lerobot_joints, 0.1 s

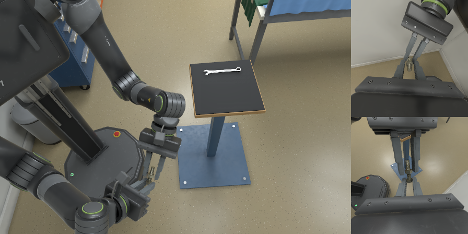R joints 34 -8 80 40 -102 100, 548 31 157, -7 70 -71, 97 20 11, 16. L joints 23 1 102 -136 98 -40, 539 61 179, 22 -69 -69, -90 -42 13, 25. Torso joints 819. Camera 751 -19 824, -38 35 -86, 74 67 -5
{"right_j1.pos": 33.8, "right_j2.pos": -8.5, "right_j3.pos": 79.7, "right_j4.pos": 40.2, "right_j5.pos": -102.2, "right_j6.pos": 100.3, "right_grip.pos": 14, "left_j1.pos": 23.2, "left_j2.pos": 0.8, "left_j3.pos": 101.5, "left_j4.pos": -136.2, "left_j5.pos": 98.1, "left_j6.pos": -39.8, "left_grip.pos": 23, "t1.pos": 819.4}

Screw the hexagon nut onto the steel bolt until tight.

{"right_j1.pos": 33.8, "right_j2.pos": -8.5, "right_j3.pos": 79.7, "right_j4.pos": 40.3, "right_j5.pos": -102.2, "right_j6.pos": 100.3, "right_grip.pos": 0, "left_j1.pos": 23.1, "left_j2.pos": 0.8, "left_j3.pos": 101.5, "left_j4.pos": -136.2, "left_j5.pos": 98.1, "left_j6.pos": -11.7, "left_grip.pos": 23, "t1.pos": 819.5}
